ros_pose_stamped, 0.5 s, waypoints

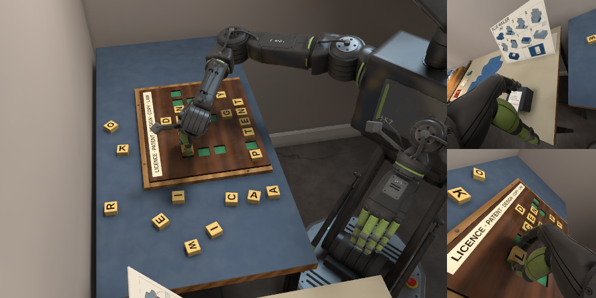R 379 -502 47, 0 0 -100, -59 -81 0, 29, tips 15 26 124, 23 70 125, 6 69 125, -10 43 56, -22 42 51. L 402 79 221, 1 0 -100, -100 0 -1, 96, tips 15 12 123, 21 -106 124, 4 -106 125, -13 -107 122, -28 -104 102. Base. Camera 1033 221 1016, -53 -47 -71, -67 75 0
right_pose: {position: {x: 0.3793, y: -0.5021, z: 0.0468}, orientation: {x: 0.951, y: -0.308, z: 0.002, w: 0.000}}
right_gripper: {position: 0.0291}
right_thumb: {thumb_x: 0.0153, thumb_y: 0.0256, thumb_z: 0.1236}
right_index: {index_x: 0.0232, index_y: 0.0698, index_z: 0.1249}
right_middle: {middle_x: 0.0059, middle_y: 0.0695, middle_z: 0.1249}
right_ring: {ring_x: -0.0101, ring_y: 0.0429, ring_z: 0.0558}
right_little: {little_x: -0.0220, little_y: 0.0415, little_z: 0.0507}
left_pose: {position: {x: 0.4018, y: 0.0789, z: 0.2214}, orientation: {x: -0.707, y: 0.707, z: -0.003, w: 0.002}}
left_gripper: {position: 0.0960}
left_thumb: {thumb_x: 0.0151, thumb_y: 0.0120, thumb_z: 0.1231}
left_index: {index_x: 0.0211, index_y: -0.1057, index_z: 0.1242}
left_middle: {middle_x: 0.0040, middle_y: -0.1062, middle_z: 0.1253}
left_ring: {ring_x: -0.0125, ring_y: -0.1069, ring_z: 0.1216}
left_little: {little_x: -0.0281, little_y: -0.1044, little_z: 0.1022}
base: {forward: 0.0000, left: 0.0000, turn_left: 0.000}

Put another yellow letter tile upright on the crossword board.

right_pose: {position: {x: 0.3797, y: -0.5010, z: 0.0325}, orientation: {x: 0.952, y: -0.308, z: 0.002, w: 0.001}}
right_gripper: {position: 0.0141}
right_thumb: {thumb_x: 0.0164, thumb_y: 0.0403, thumb_z: 0.1198}
right_index: {index_x: 0.0223, index_y: 0.0611, index_z: 0.1229}
right_middle: {middle_x: 0.0064, middle_y: 0.0618, middle_z: 0.1219}
right_ring: {ring_x: -0.0102, ring_y: 0.0432, ring_z: 0.0557}
right_little: {little_x: -0.0216, little_y: 0.0415, little_z: 0.0506}
left_pose: {position: {x: 0.4018, y: 0.0788, z: 0.2214}, orientation: {x: -0.707, y: 0.707, z: -0.003, w: 0.002}}
